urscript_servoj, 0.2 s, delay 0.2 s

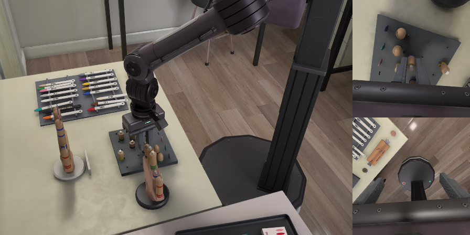R joints 156 -5 -135 97 -28 59 -161, 442 36 1143, 0 0 -100, 0 -100 0, 110. L joints 24 104 -64 104 -50 4 59, 278 538 823, 0 0 -100, 60 80 -1, 16. Torso joints 738. Base. Camera -82 1253 1626, 26 -71 -66, -93 -37 3
servoj([2.7151, -0.0811, -2.3606, 1.6928, -0.4840, 1.0312, -2.8123]) # right
rq_move(0) # right
servoj([0.4252, 1.8096, -1.1105, 1.8178, -0.8711, 0.0621, 1.0221]) # left
rq_move(219) # left
set_torso([0.738])
set_base([0.000, 0.000, 0.0000])

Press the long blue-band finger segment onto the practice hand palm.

servoj([2.7158, -0.0800, -2.3605, 1.6945, -0.4840, 1.0306, -2.8122]) # right
servoj([0.4427, 1.8585, -1.0889, 1.8537, -0.9025, 0.0893, 1.0321]) # left
rq_move(254) # left
set_base([0.000, 0.000, 0.0002])
